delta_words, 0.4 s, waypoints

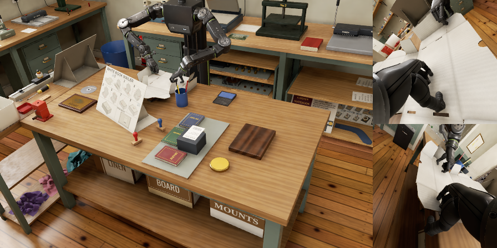R -323 1150 2312, 8 99 -12, 53 -14 -84, 28, tips 13 11 90, 13 67 92, 5 36 62, -8 34 55, -18 33 50. L -153 1151 2121, 0 100 1, 99 0 -13, 28, tips 13 -11 90, 13 -67 91, 5 -36 63, -8 -33 55, -18 -33 50. Base. Camera 1155, -4 58 81, 100 7 0

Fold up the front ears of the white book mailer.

R right 19 up 1 near 12 tipaway 0t501500500i500500500m500500500r500500500l500500500 L down 12 near 1 tipaway 0 open 1t500500500i500500500m500500500r500500501l500500500 B500500500
